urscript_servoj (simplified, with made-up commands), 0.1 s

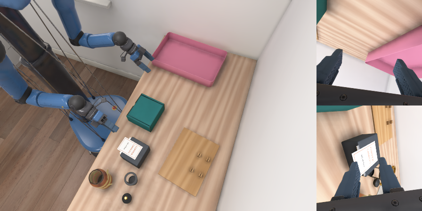R joints -10 -22 124 -18 -48 111, 475 -195 155, 83 -8 -56, 55 -5 83, 36. L joints 3 -17 129 0 -66 15, 473 239 168, 71 4 -71, -24 95 -18, 94. Torso joints 736. Base. Camera 881 -420 1123, -23 40 -89, 91 40 -6
right: servoj([-0.1786, -0.3921, 2.1687, -0.3080, -0.8374, 1.9361])
right: rq_move(157)
left: servoj([0.0599, -0.3032, 2.2516, -0.0010, -1.1602, 0.2625])
left: rq_move(0)
set_torso([0.736])
set_base([0.000, 0.000, 0.0000])

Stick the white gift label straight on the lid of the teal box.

right: servoj([-0.1670, -0.3925, 2.1544, -0.3002, -0.8202, 1.9274])
set_base([0.000, 0.000, 0.0001])
